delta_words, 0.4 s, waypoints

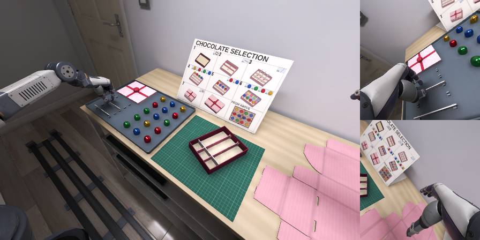R 420 211 245, 0 100 0, 27 0 96, 96, tips 15 -12 123, 21 106 124, 4 106 125, -13 107 122, -28 104 102. L -337 428 588, 5 99 9, -52 10 -85, 4, tips 15 -33 125, 15 -60 126, 7 -44 74, -10 -40 66, -21 -39 60. Base. Head 15 44. Camera 483, 0 70 72, 100 0 0

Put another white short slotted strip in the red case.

R right 0 L down 34 away 1 tipaway 1t500500500m500500500r500500500l501500499 B500500500
